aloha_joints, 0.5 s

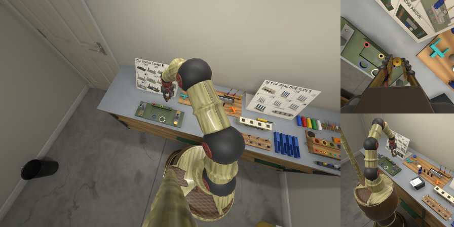R joints -39 32 34 77 -1 37 -7, 522 394 136, 0 -1 -100, 73 -69 1, 25. Torso joints 409. Base. Camera 34 216 1015, 37 12 -92, 31 -95 0
[-0.678, 0.565, 0.589, 1.338, -0.012, 0.647, -0.126, 0.19, 0.409, 0.000, 0.000, 0.000]

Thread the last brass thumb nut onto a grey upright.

[-0.880, 0.712, 0.500, 1.159, -0.003, 0.762, 0.195, 0.13, 0.409, 0.000, 0.000, 0.000]
